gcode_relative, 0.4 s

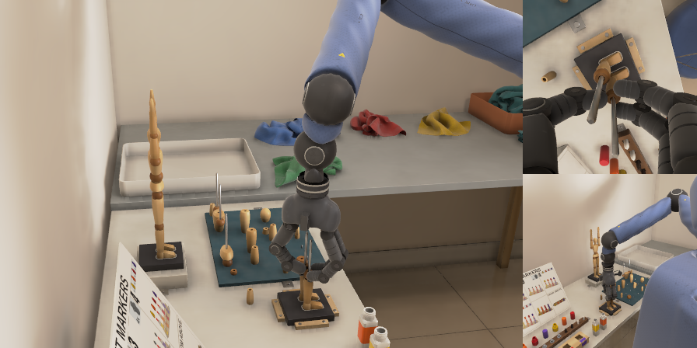R 631 54 83, 1 1 -100, -100 7 -1, 5, tips 0 -15 157, 15 13 160, -15 13 160. Camera 471 1027 709, 23 -89 -39, -97 -26 2

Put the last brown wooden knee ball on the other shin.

G91 G1 X-0.1 Y0.1 Z-0.6 A0.0 B0.0 C0.0 S7.1
M100 (thumb) 0.0 -2.4 -0.1
M100 (index) 0.0 3.3 1.1
M100 (middle) 0.0 3.3 1.1
